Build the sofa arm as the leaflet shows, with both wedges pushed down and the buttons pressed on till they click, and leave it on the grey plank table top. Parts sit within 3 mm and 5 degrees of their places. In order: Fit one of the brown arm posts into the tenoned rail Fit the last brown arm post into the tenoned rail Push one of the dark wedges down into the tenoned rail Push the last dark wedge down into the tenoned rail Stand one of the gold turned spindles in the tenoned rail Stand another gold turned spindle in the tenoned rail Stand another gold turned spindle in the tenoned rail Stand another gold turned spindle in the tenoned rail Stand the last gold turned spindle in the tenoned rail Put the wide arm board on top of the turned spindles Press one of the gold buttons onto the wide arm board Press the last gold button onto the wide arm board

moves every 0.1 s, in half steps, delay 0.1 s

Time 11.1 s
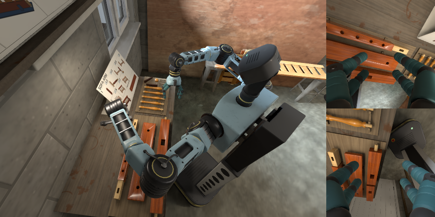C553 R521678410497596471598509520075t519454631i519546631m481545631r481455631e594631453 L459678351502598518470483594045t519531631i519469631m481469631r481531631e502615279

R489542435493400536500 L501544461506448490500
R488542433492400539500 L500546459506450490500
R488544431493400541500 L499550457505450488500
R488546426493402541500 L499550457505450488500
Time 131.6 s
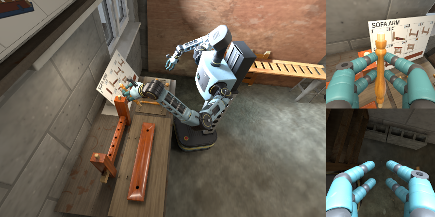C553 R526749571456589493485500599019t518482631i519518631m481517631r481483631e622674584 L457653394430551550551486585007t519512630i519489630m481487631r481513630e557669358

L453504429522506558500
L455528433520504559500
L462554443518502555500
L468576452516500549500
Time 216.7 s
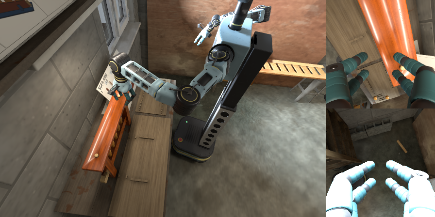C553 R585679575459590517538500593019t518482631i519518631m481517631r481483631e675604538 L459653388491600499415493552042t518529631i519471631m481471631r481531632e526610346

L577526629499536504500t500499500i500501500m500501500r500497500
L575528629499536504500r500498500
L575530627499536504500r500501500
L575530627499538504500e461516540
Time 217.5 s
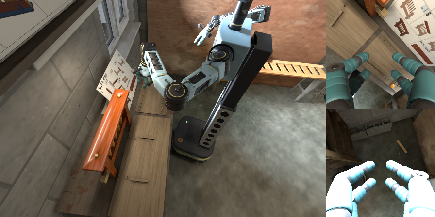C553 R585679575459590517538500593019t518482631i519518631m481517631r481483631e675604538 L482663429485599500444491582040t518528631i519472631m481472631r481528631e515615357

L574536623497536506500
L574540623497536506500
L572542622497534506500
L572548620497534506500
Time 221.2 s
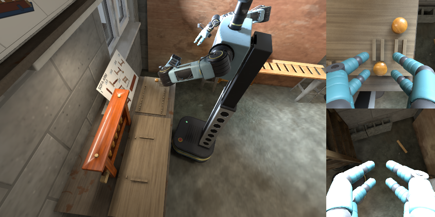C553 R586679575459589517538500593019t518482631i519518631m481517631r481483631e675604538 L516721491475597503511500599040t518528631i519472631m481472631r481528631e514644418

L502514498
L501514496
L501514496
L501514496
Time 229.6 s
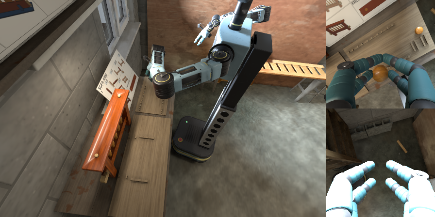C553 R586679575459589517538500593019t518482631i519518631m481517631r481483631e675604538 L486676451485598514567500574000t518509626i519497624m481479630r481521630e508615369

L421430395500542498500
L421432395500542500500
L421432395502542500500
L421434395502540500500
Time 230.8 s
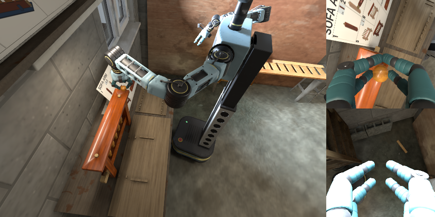C553 R585679575459589517538500593019t518482631i519518631m481517631r481483631e675604538 L451651406497597525598498518000t518509626i519497624m481479630r481521630e518608353

L477518468501522504500
L489516482
L497510491500506502500
hold
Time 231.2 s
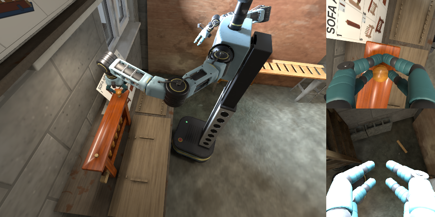C553 R585679575459589517538500593019t518482631i519518631m481517631r481483631e675604538 L446653400499597526600500505000t518509626i519497624m481479630r481521630e517608354

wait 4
L502498500
L504498503
hold
hold
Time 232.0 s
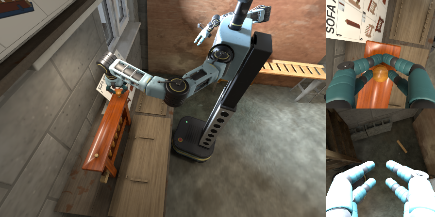C553 R585679575459589517538500593019t518482631i519518631m481517631r481483631e675604538 L446653400499597526600500505000t518509626i519497624m481479630r481521630e516608355

hold
hold
hold
L502498498
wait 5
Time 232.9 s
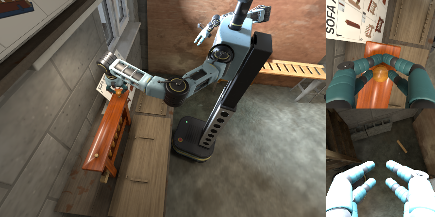C553 R585679575459590517538500593019t518482631i519518631m481517631r481483631e675604538 L446653401499597526600500505000t518509626i519497624m481479630r481521630e516608355

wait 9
L502500500
L502504500
L502508500
L500510500
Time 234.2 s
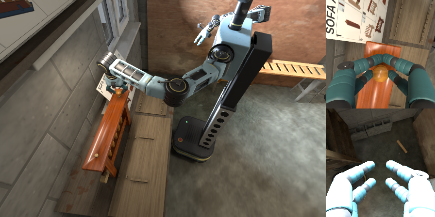C553 R585679575459590517538500593019t518482631i519518631m481517631r481483631e675604538 L446654401499597526600500505000t518509626i519497624m481479630r481521630e516608355

L500512500
L500512500
L500512500
L500512500
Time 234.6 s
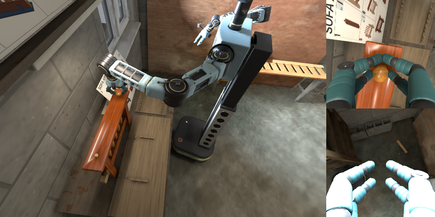C553 R585679575459590517538500593019t518482631i519518631m481517631r481483631e675604538 L446656401499597526600500505000t518509626i519497624m481479630r481521630e516608355

L502512500
L504512501
L504512501
L502512498
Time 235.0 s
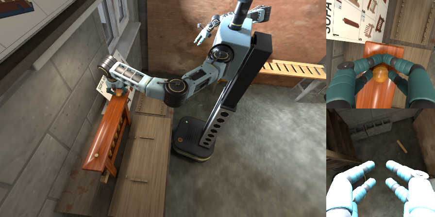C553 R585679575459589517538500593019t518482631i519518631m481517631r481483631e675604538 L446658401499597526600500505000t518509626i519497624m481479630r481521630e516609355

L502512498
L502508500
hold
hold
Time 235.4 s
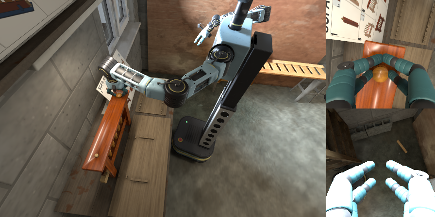C553 R586679575459589517538500593019t518482631i519518631m481517631r481483631e675604538 L446659401499597526600500505000t518509626i519497624m481479630r481520630e516609355

hold
L502498500
L502494500
hold
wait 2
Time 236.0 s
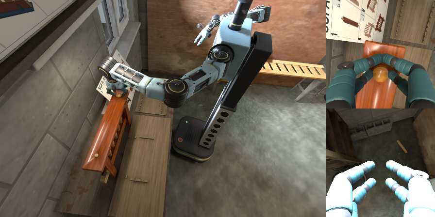C553 R585679575459590517538500593019t518482631i519518631m481517631r481483631e675604538 L446659401499597526600500505000t518509626i519497624m481479630r481521630e516609355

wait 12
L504498501
hold
hold
hold
hold
hold
hold
hold
hold
Lt500496498i500507497m500528488r500473488
Lt500504501i500496502m500516494r500485494
Lt500515504i500481506m500500499r500501500
Lt500518505i500475507m500493501r500507501
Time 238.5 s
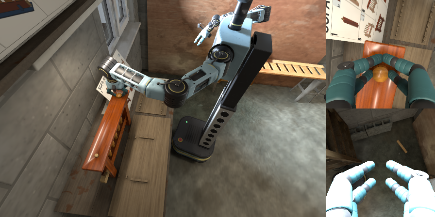C553 R585679575459590517538500593019t518482631i519518631m481517631r481483631e675604538 L446659401499597526600500505000t518511627i519496625m481479630r481521630e516609355

Li500479505m500493501r500508501
Lt500507501m500493501r500507501
Lm500497500r500503500
hold
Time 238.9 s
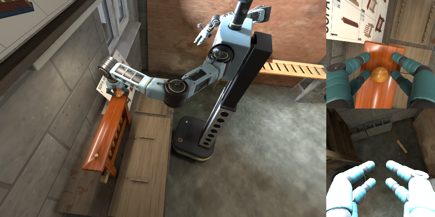C553 R585679575459589517538500593019t518482631i519518631m481517631r481483631e675604538 L446659401499597526600500505038t518527631i519473631m481472631r481528631e516609355

L502490498m500501500
L502472498
L505454507500496500500
L508444522500484502500
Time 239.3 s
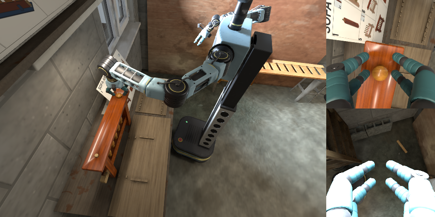C553 R585679575459589517538500593019t518482631i519518631m481517631r481483631e675604538 L446656401499597526600500506039t518528631i519472631m481472631r481528631e516608355

L520454548497472504500
L535484579497460506500
L547518602497454506500
L555540615499452506500
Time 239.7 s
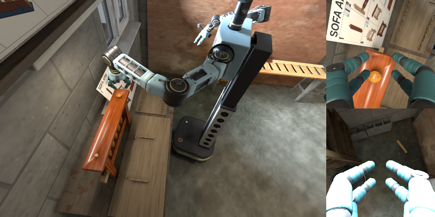C553 R585679575459590517538500593019t518482631i519518631m481517631r481483631e675604538 L449651409493597524598502521039t518528631i519472631m481472631r481528631e516607355

L560552620501454506500
L562554621503456507500
L563558619505460507500
L563558619505460505500e467514547
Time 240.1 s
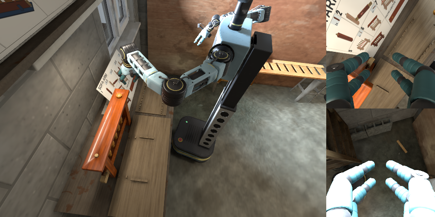C553 R585679575459590517538500593019t518482631i519518631m481517631r481483631e675604538 L459660430483597519588506547039t518528631i519472631m481472631r481528631e514610358

L563558619505460505500
L563558619505460507500
L563560617507458509500
L563560617507458509500
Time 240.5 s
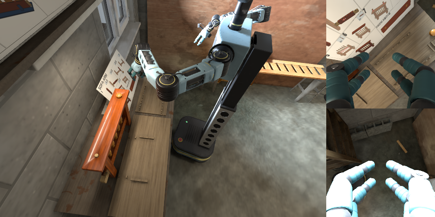C553 R585679575459590517538500593019t518482631i519518631m481517631r481483631e675604538 L467669447476596517577508564039t518528631i519472631m481472631r481528631e509612365

L563560617508458510500
L563560617508460510500
L561562616508460510500
L561564614510462510500
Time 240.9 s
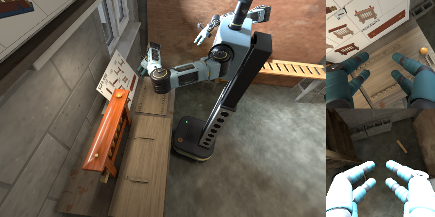C553 R586679575459590517538500593019t518482631i519518631m481517631r481483631e675604538 L477680469467594513557509581039t518528631i519472631m481472631r481528631e502620385

L560568612510462510500
L560572610510462510500
L557576605510462510500
L553580601512462510500
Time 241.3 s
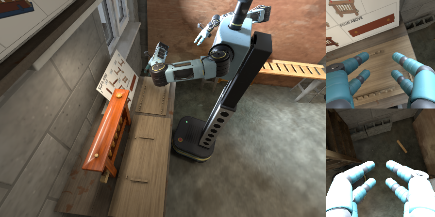C553 R586679575459590517538500593019t518482631i519518631m481517631r481483631e675604538 L485690485461591510541507591039t518528631i519472631m481472631r481528631e502626401

L549584592512464510500
L541586576512466510500
L530582558512472510500
L522578538508478510500
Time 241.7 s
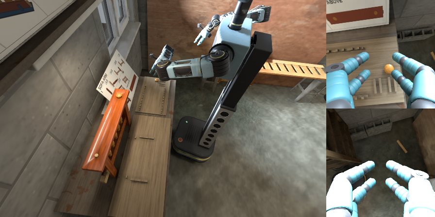C553 R586679575459590517538500593019t518482631i519518631m481517631r481483631e675604538 L493705501454588507520503598039t518528631i519472631m481472631r481528631e511637423

L512568524507484507500
L508554512505488505500
L503538505
L500522500
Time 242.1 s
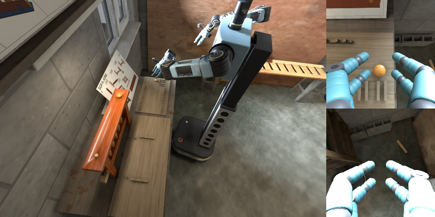C553 R586679575459590517538500593019t518482631i519518631m481517631r481483631e675604538 L494715504450587506512500599039t518528631i519472631m481472631r481528631e517642429

hold
hold
hold
hold
hold
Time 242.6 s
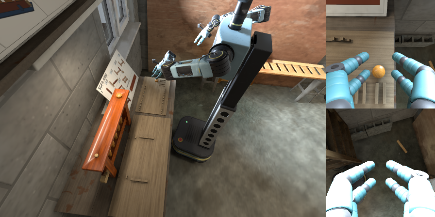C553 R586679575459589517538500593019t518482631i519518631m481517631r481483631e675604538 L494716504450587506512500599039t518528631i519472631m481472631r481528631e517643429

hold
L499500496
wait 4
L503502496
L503506494
L503510494
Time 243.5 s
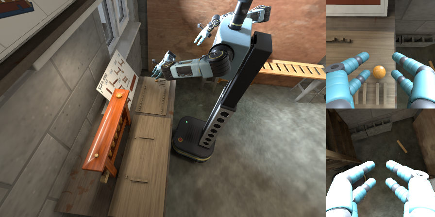C553 R586679575459589517538500593019t518482631i519518631m481517631r481483631e675604538 L494716504450587506512500599039t518528631i519472631m481472631r481528631e517643429

L503512494e501496506
L503514494e501492508
L503514494e498490510
L503514496
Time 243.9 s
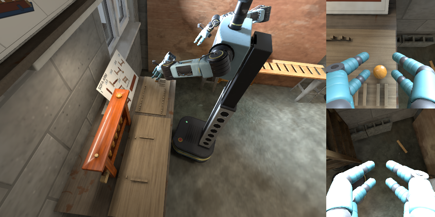C553 R586679575459590517538500593019t518482631i519518631m481517631r481483631e675604538 L494719504450586506512500599039t518528631i519472631m481472631r481528631e517642429

L501512496
L500512498
L502512498
L502512498
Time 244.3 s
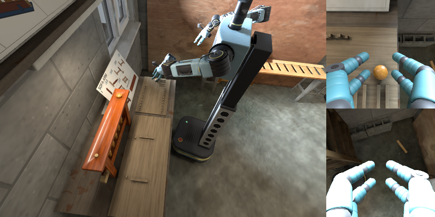C553 R586679575459589517538500593019t518482631i519518631m481517631r481483631e675604538 L494721504450587506512500599039t518528631i519472631m481472631r481528631e518642430

L501514496
L501514496
L501514496
L500514498
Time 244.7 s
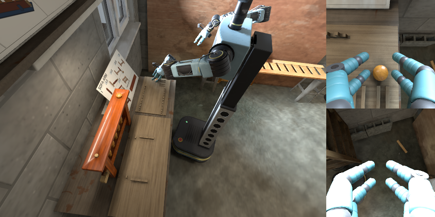C553 R586679575459589517538500593019t518482631i519518631m481517631r481483631e675604538 L494724503450587506511500599039t518528631i519472631m481472631r481528631e519643431

L500514498
L502512498
L502512498
L502506498
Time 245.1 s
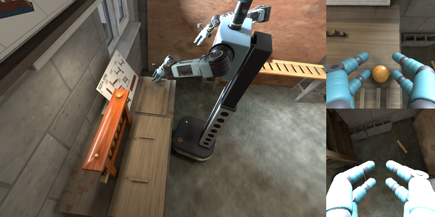C553 R586679575459589517538500593019t518482631i519518631m481517631r481483631e675604538 L494726503450586506511500599039t518528631i519472631m481472631r481528631e520644431

L500498498
hold
Lr500499500
hold
